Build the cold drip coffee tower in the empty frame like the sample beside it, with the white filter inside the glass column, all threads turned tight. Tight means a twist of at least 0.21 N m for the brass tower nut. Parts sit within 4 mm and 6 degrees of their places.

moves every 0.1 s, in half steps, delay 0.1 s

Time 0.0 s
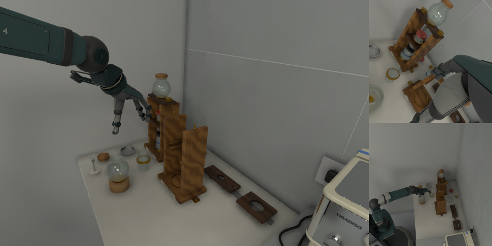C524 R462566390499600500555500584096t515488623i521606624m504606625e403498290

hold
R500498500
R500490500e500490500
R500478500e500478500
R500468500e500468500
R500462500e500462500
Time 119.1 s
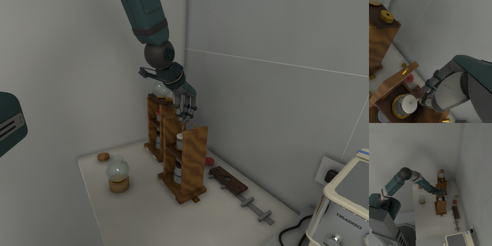C524 R502566407500600500570500571003t515535624i521553626m504552626e453438351

R501532503
R500542500t501510497i499493497m501496498
R500546500t500508498i499494498m501497499
R500548500
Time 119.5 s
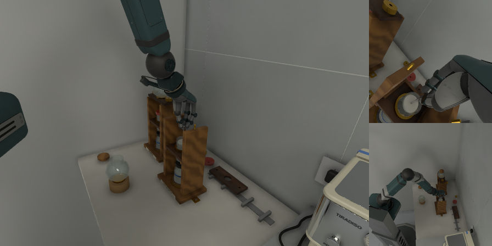C524 R502574407500600500570501571003t516535625i521554626m504552625e457443355

R500546500t500509497
R500536500
R500524500
hold
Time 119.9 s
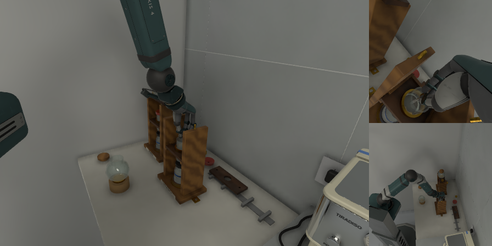C524 R503582407500600500570500571004t516535625i521554626m504552626e460449358

R499504497
Rm500496498
R500500500t500510497
hold
Ri499493497
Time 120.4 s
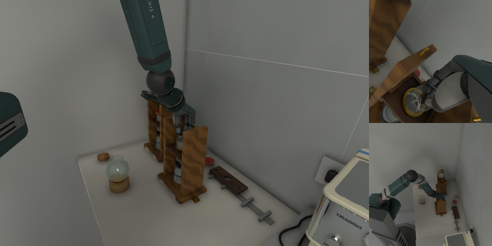C524 R502582407500600500570500571003t515535625i521554626m504552626e460449358

R500498500t500505499i500496499m500498499
R500494500t501500500i501500500m501500500
R500486500t500498500i500502500m500502500
R500478500t500496500i499504500m500504500
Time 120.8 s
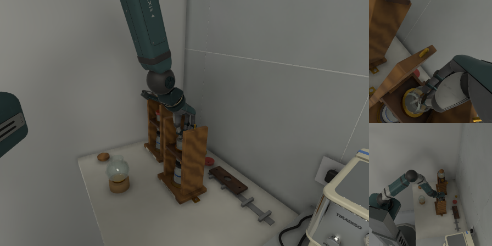C524 R503582407500600500570500571005t516534625i522554626m504553626e460448358

R501474503t500490499i500514499m500512499
R506474507t500478499i500525499m500526499
R514482517502502501500t500471500i500530500m500528500
R528492530t499475500i500527500m500528500
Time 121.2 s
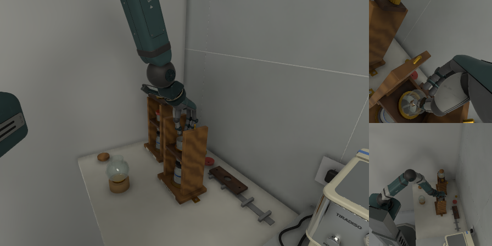C524 R503577408500600500570500571037t516519625i521572626m504570625e458445356

R543504546501504503500m500518500
R555512559503506503500t500494499
R562520567503506503500
R563532570503506503500
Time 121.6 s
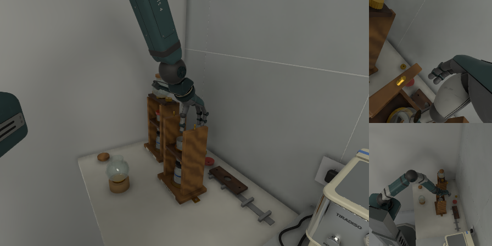C524 R513578418497600502573501569078t515500624i521593626m504593625e462453361

R563542570505508502500
R559550568505508502500
R553550563505506502500
R545548555504504502500
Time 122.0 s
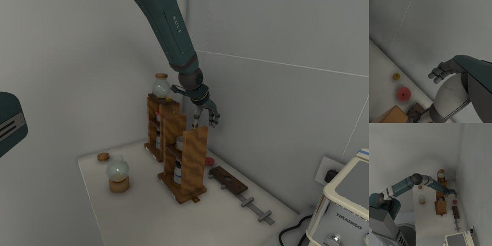C524 R524585431495600504575501566079t515500624i521594626m504593625e467466365

R537538545504504500500
R526528531
R516516518503502499500
hold
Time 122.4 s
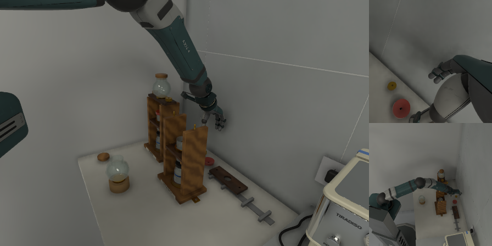C524 R532594441494600506577501564079t515500624i521594626m504593625e470483369

hold
hold
hold
R500510500
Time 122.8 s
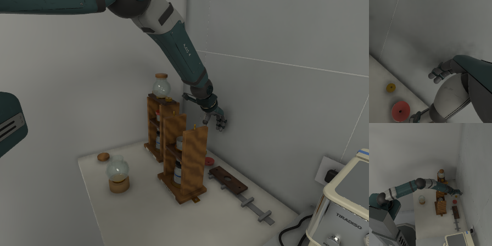C524 R532594441494600507577501563079t515500624i521594626m504593625e470483369

R500524500
R500544500
R498558499
R498570499
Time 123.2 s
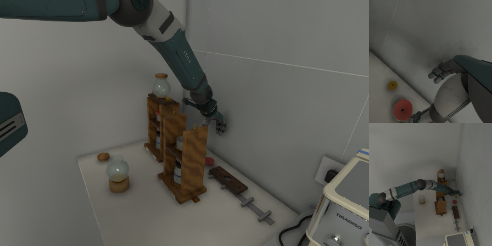C524 R532602441494600506577501563079t515500624i521594626m504593625e470490370

R500576500
R500576500
R501566498
R501550498
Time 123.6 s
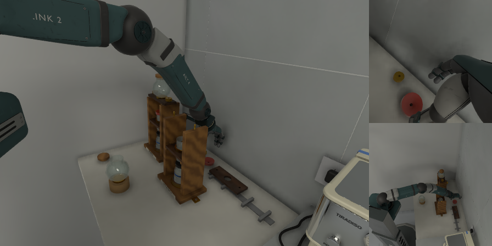C524 R532617441494600506577501563079t515500624i521594626m504593625e471505370

R500532500
R500516500
hold
hold
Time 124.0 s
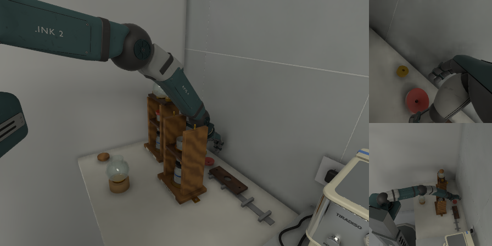C524 R532622441494600506577501563079t515500624i521594626m504593625e470510370

hold
R500516500t500507501i500496500m500495500
R500534500
R500542500t500506500i500496500m500495500
R500538500t500503500i500496500m500495500
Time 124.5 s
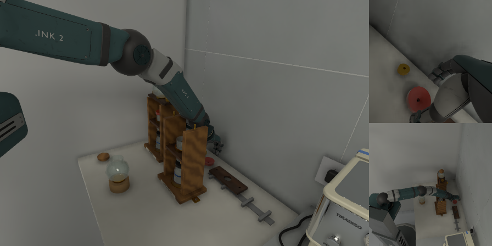C524 R532625441494600506577501563072t515504625i521591626m504590625e470514369

R500528500t500503500i500496500m500495500
R500516500t500504500i500496500m500495500
R500506500i500496500m500495500
Rt500503500i500496500m500495500
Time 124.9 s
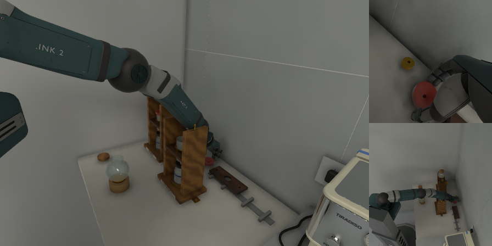C524 R532631441494600506577501563061t515509625i521586626m504584625e468523368

Rt500504500i500495500m500495500
Ri500495500m500495500
Rt500504500i500495500m500495500
Rt500504500i500495500m500495500
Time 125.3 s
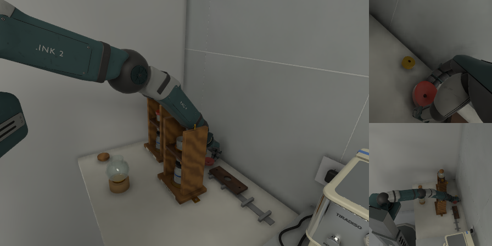C524 R532631441494600507577501563052t516512625i521580626m504578625e468523368

Rt500499500i500495500m500500499
Ri500495500m500501500
Rt500503500i500499500m500498500
Rt500509499i500498499m500496499
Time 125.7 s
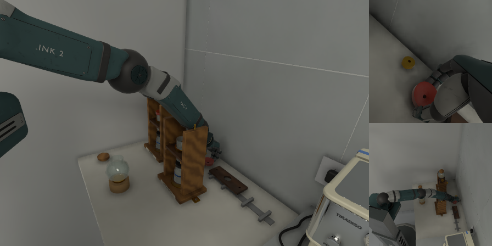C524 R532631441494600507577500563050t516511625i521576626m504577625e468523368

Rt500513499i500496499m500495499
Ri500494499
Rt500512499i500493499m500495499
hold
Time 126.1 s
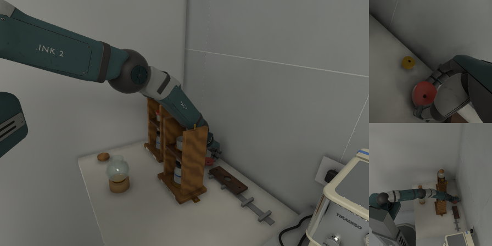C524 R532631441494600507577501563048t515514625i521576625m504576625e468523368

Rt501511499
hold
hold
R500484500
R500466500
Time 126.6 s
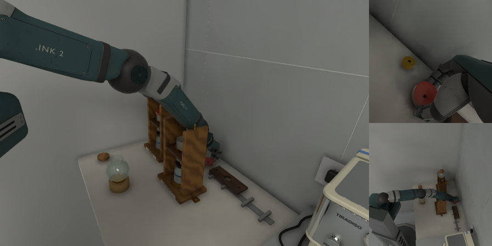C524 R532631441494600506577501563047t515514625i521576625m504576625e469521368

R500440500
R500418500
R500398500
R497392497
